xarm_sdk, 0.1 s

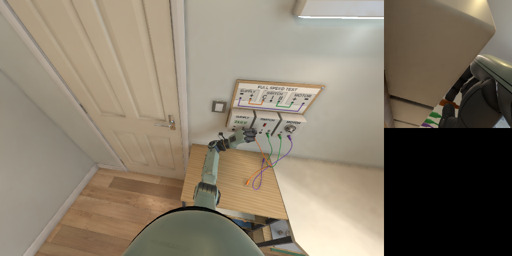R 637 -374 278, 8 -99 -7, -21 -8 98, 0, tips 21 45 129, 25 67 131, 8 54 76, -14 51 68. Base. Camera 110 1 855, 71 1 -70, 2 -100 0
arm.set_servo_cartesian([636.8, -374.1, 278.1, 94.1, -12.2, 3.5])
arm.set_gripper_position(0)
arm.move_thumb(21.3, 44.5, 128.5)
arm.move_index(25.4, 67.4, 130.5)
arm.move_middle(8.2, 54.0, 76.5)
arm.move_ring(-13.6, 51.0, 67.9)
base.move(0.0, 0.0, 0.0)

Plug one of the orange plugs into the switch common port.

arm.set_servo_cartesian([647.1, -373.7, 277.8, 94.1, -12.3, 3.5])
arm.move_thumb(26.1, 68.9, 112.9)
arm.move_index(29.9, 44.5, 114.6)
arm.move_middle(8.2, 53.8, 76.3)
arm.move_ring(-13.6, 51.8, 67.6)
